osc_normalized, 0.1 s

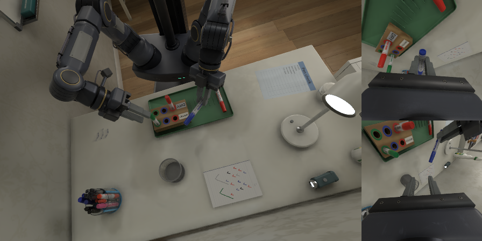R 561 19 242, 10 65 -75, -11 76 64, 34. L 465 199 154, 47 -21 -86, 53 84 8, 15. Base. Camera 776 246 774, -35 -18 -92, -6 98 -17

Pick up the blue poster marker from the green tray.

[0.045, 0.015, 0.000, 0.068, 0.069, -0.060, 0.39, 0.078, 0.002, 0.034, 0.011, -0.016, -0.115, 1.00, 0.000, 0.000, 0.000]
